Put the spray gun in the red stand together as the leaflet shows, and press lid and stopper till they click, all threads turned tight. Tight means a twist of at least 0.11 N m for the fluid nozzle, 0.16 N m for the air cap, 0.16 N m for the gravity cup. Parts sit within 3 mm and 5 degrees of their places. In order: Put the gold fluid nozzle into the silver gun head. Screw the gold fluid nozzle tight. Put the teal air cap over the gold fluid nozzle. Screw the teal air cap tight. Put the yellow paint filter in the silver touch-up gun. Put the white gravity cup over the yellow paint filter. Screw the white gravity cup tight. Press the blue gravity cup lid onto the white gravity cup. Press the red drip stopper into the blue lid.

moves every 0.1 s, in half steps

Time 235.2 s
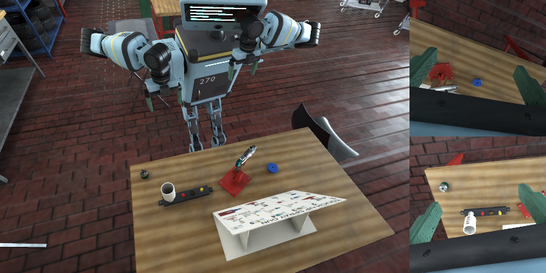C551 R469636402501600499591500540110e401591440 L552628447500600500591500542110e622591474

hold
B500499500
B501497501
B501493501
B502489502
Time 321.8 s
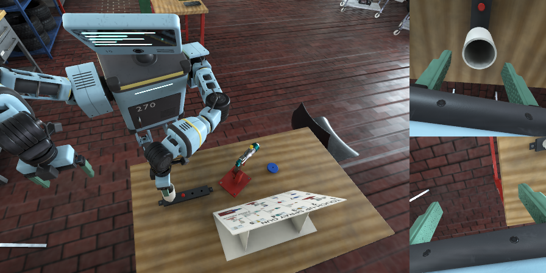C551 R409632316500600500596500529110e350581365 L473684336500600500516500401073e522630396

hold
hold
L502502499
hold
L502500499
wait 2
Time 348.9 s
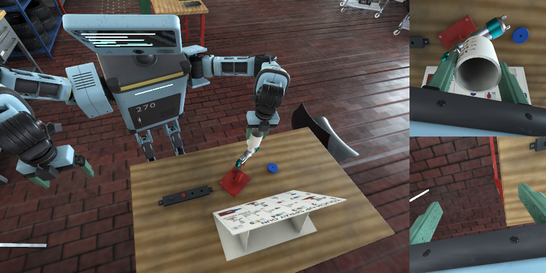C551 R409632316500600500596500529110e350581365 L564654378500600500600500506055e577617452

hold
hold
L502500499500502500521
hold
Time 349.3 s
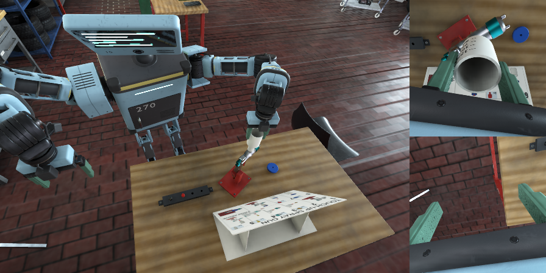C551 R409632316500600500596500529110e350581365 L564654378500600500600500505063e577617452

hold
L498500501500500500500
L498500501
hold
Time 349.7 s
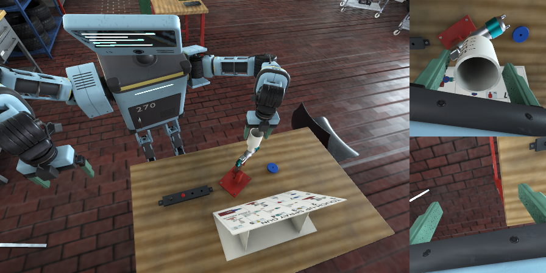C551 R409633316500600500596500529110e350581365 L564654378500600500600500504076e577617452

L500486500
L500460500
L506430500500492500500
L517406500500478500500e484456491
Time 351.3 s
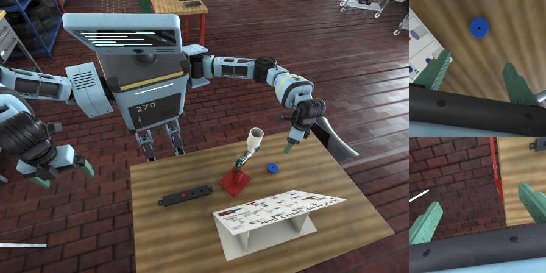C551 R409632316500600500596500529110e350580365 L604669380500600500548500588076e578621452

L500622500500452500500
L499622498498452501500
L500620500498454501500
L500610500500458500500
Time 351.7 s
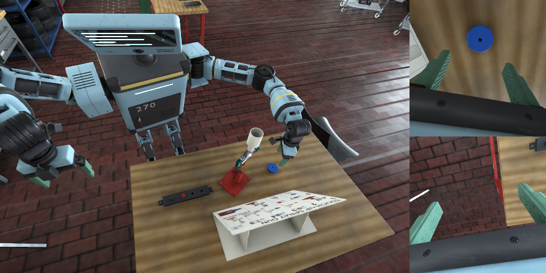C551 R409632316500600500596500529110e350580365 L604695380500600500514500599076e579632452

L500594500500466500500
L499570498500478500500
L497542499500490500500
L498518501
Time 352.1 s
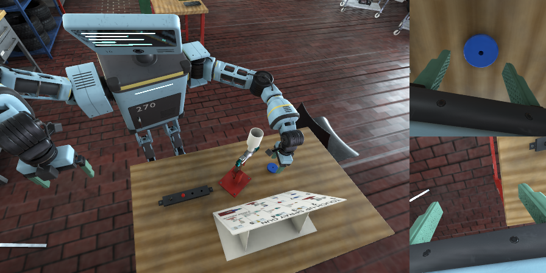C551 R409632316500600500596500529110e350580365 L603711380500600501496499600076e578639450

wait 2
R500500500
hold
L500502500
L499512503
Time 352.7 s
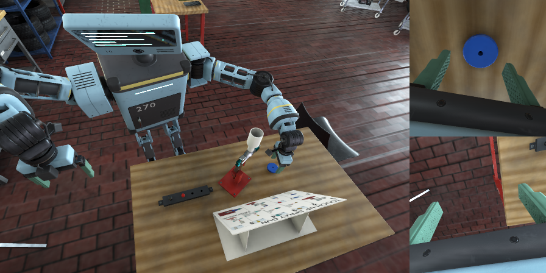C551 R409632316500600500596500529110e350580365 L603712380500600501496499600076e578639450

L498524505
L498534505
L497538503e497508499
L498532501
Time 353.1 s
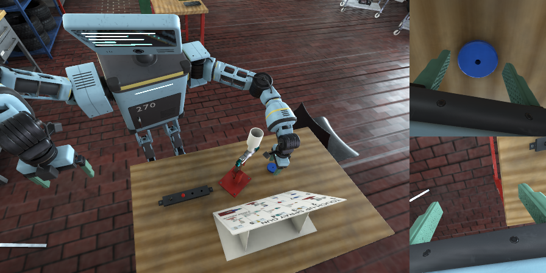C551 R409632316500600500596500529110e350580365 L603720381500600501496499600076e578641450

L500524500
hold
L500504500
hold
hold
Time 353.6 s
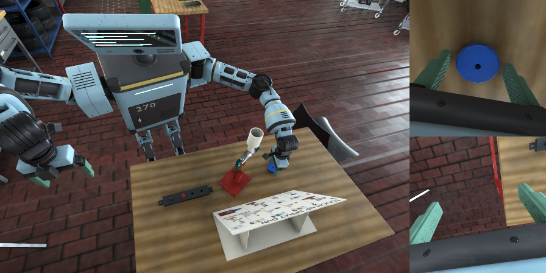C551 R409632316500600500596500529110e350580365 L603722381500600501496499600076e578643449

L500500500498500501460
L500500500498500501460
L500500500500500500460
L500500500500500500460
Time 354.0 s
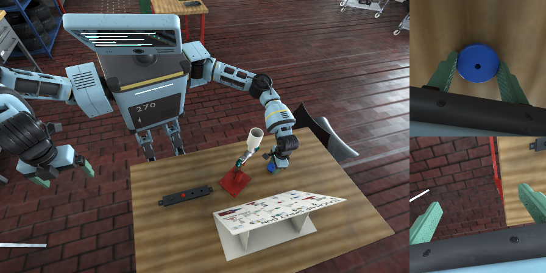C551 R409632316500600500596500529110e350580365 L603722381500600500496500600056e578643450

L500500500500500500490
L500500500500500500490
L500486500500500500490
L499460498
L499428492
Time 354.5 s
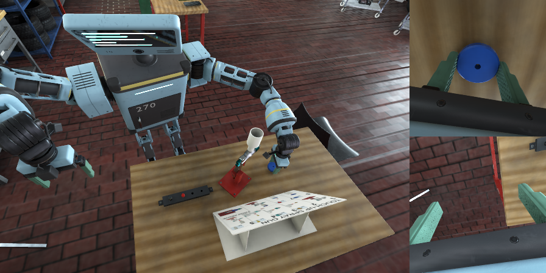C551 R409632316500600500596500529110e350581365 L603718381500600500496500600055e578641451

L498404482
L495390472
L494384466502500499500
L496382465
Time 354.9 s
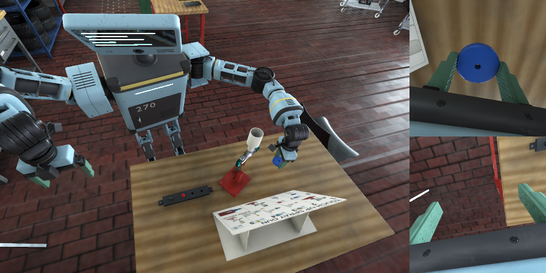C551 R409632316500600500596500529110e350580365 L602695375500600500496500600055e578632448

L494382464
L492384465
L490382465e471442459
L481384475
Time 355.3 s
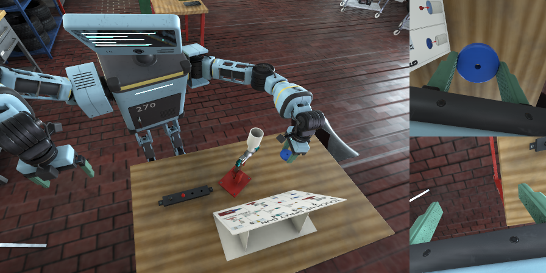C551 R409632316500600500596500529110e350581365 L600669368500600500496500600055e573621439

L467386484
L449392499
L433402515
L419414528
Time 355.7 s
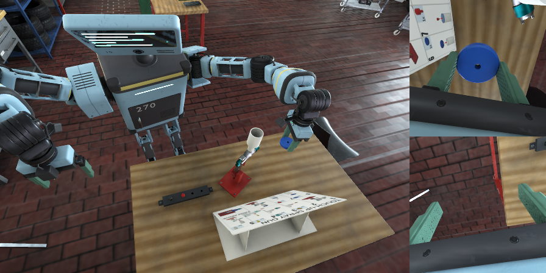C551 R409632316500600500596500529110e350581365 L592648366500600500496500600055e570610439

L410430540
L408442545e508464548
Re500500500 L408452547e499456547
L424474537e497462541
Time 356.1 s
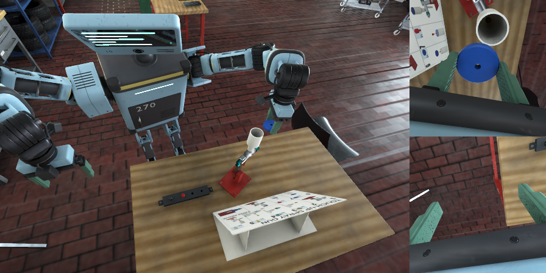C551 R409632316500600500596500529110e350580365 L570632376501600499496501600055e571601449

L455510522e500482525
L480520509e503496514
Le504506505
L500502500
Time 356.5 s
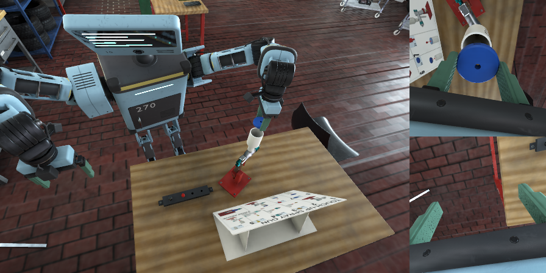C551 R409633316500600500596500529110e350581365 L564634379500600500496500600055e571599453

hold
hold
hold
L499514496
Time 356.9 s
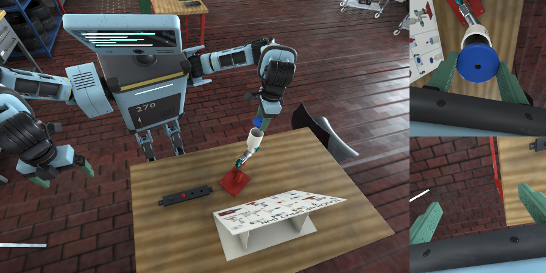C551 R409632316500600500596500529110e350581365 L564634379500600500496500600055e571600453

L499528496
L499536496
L497538499
L500532500
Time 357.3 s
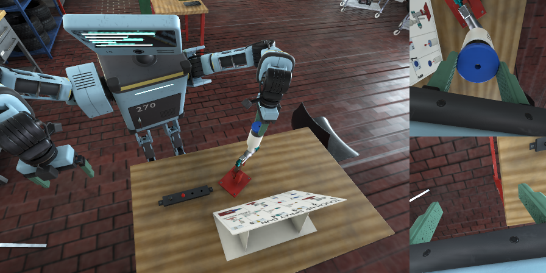C551 R409632316500600500596500529110e350581365 L564641378500600500496500600055e573603453

L500524500
L500518500
L500512500
L500510500
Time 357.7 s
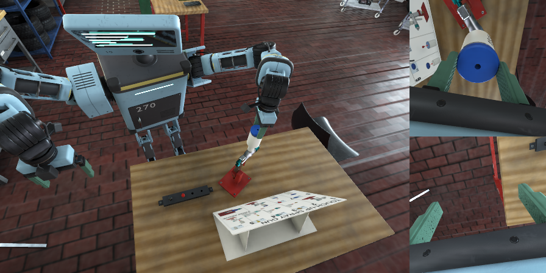C551 R409632316500600500596500529110e350581365 L564645378500600500496500600055e574604453

L500512500
L500512500
L500512500
L500514500
